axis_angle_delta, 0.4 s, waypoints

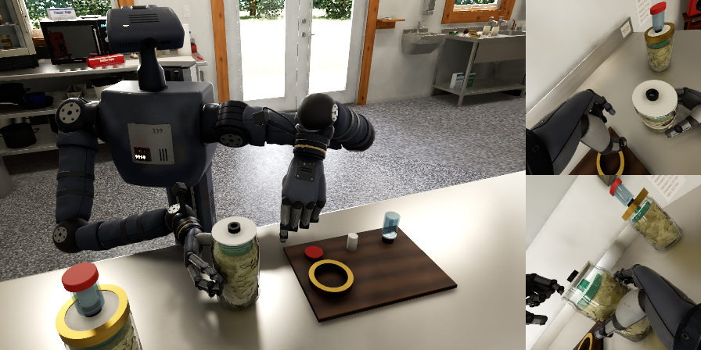R 429 283 89, 26 97 0, 97 -26 0, 96, tips 15 -12 123, 21 106 124, 4 106 125, -12 107 122, -28 103 103. L 418 390 176, -3 -18 -98, -100 1 3, 32, tips 15 -12 125, 15 -75 125, 6 -44 74, -10 -40 66, -22 -39 59. Camera 937 420 568, -87 -12 -48, -13 99 -2

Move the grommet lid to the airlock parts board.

right position: 0.0 0.0 0.0; thumb: 0.0 0.0 0.1; index: 0.0 -0.1 0.0; middle: 0.0 0.0 0.0; ring: 0.0 0.0 0.0; little: 0.0 0.1 -0.1
left position: 1.3 -7.3 3.6; rotation: 0.93 -0.11 0.34 8.5; gripper: 2.1; thumb: 0.0 -0.8 0.0; index: -0.1 0.2 0.0; middle: 0.0 0.0 0.1; ring: -0.1 0.0 0.0; little: 0.1 0.0 0.0
